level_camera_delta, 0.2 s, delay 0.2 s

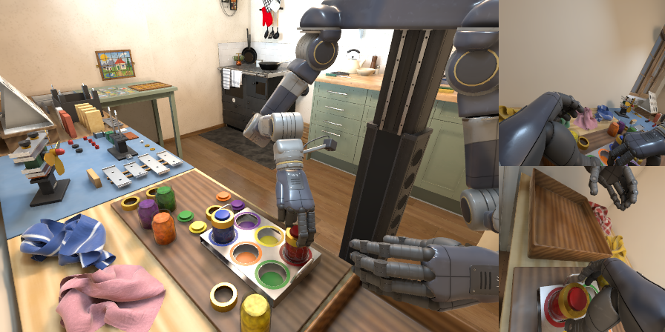R 112 407 459, 0 100 -1, 11 -2 -99, 65, tips 15 7 124, 24 86 125, 6 86 125, -10 42 59, -22 40 54. L 189 287 288, -60 38 71, 80 31 51, 77, tips 15 -1 124, 21 -93 126, 4 -92 125, -13 -93 122, -28 -94 107. Base. Camera 524, 0 47 88, 100 0 0

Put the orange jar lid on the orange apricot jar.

R482478524500514500494t500503500i500497500m500498500r500499505l500500503 L500500500500500500499t500500500i500500499m500500500r500501500l500500500 B500500500
